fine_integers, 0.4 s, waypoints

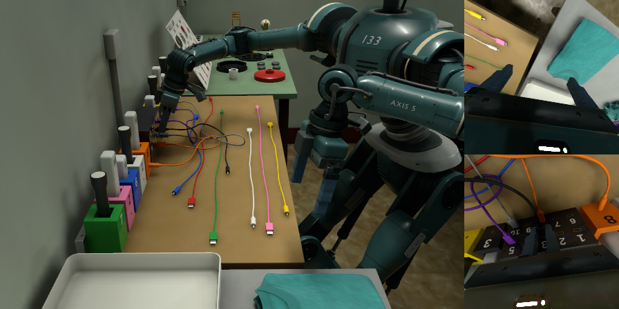R 551 -316 88, 31 -13 -94, 37 93 0, 16. L 427 328 180, 21 -3 -98, 14 99 0, 110. Base. Camera 835 1015 638, -32 -84 -43, -93 36 -2
55109,-31627,8750,5291,27586,-951,1578,42697,32848,18024,2124,29199,-227,11000,0,0,0

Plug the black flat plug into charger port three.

56292,-32146,8744,5442,27385,-952,0,42784,32794,18045,2099,29171,-185,11000,8,-3,7
